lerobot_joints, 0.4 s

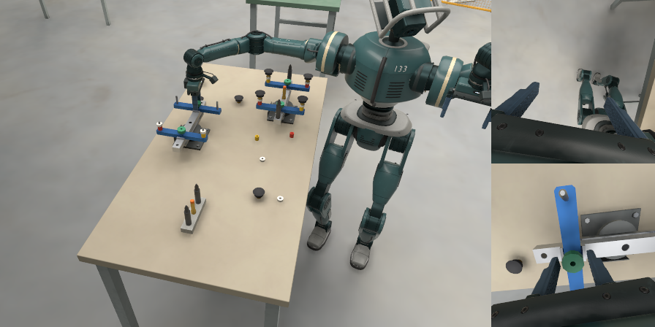R joints 33 87 -28 66 85 -93 45, 349 -673 116, 0 -1 -100, 92 38 0, 46. L joints 3 123 30 120 -45 97 -139, 289 300 344, 0 0 -100, 0 -100 0, 110. Torso joints 406. Base. Camera 1501 198 1065, -65 -36 -67, -49 87 1
{"right_j1.pos": 32.5, "right_j2.pos": 86.9, "right_j3.pos": -28.0, "right_j4.pos": 66.1, "right_j5.pos": 85.2, "right_j6.pos": -92.7, "right_j7.pos": 45.2, "right_grip.pos": 42, "left_j1.pos": 3.3, "left_j2.pos": 122.9, "left_j3.pos": 29.5, "left_j4.pos": 120.1, "left_j5.pos": -44.9, "left_j6.pos": 97.4, "left_j7.pos": -138.8, "left_grip.pos": 100, "t1.pos": 406.2, "forward.pos": 0.0, "left.pos": 0.0, "turn_left.pos": 0.0}

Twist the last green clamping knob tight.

{"right_j1.pos": 32.7, "right_j2.pos": 86.5, "right_j3.pos": -27.5, "right_j4.pos": 66.0, "right_j5.pos": 84.3, "right_j6.pos": -93.4, "right_j7.pos": -3.4, "right_grip.pos": 42, "left_j1.pos": 3.4, "left_j2.pos": 122.9, "left_j3.pos": 29.5, "left_j4.pos": 120.1, "left_j5.pos": -44.9, "left_j6.pos": 97.4, "left_j7.pos": -138.8, "left_grip.pos": 100, "t1.pos": 406.2, "forward.pos": 0.0, "left.pos": 0.0, "turn_left.pos": 0.0}
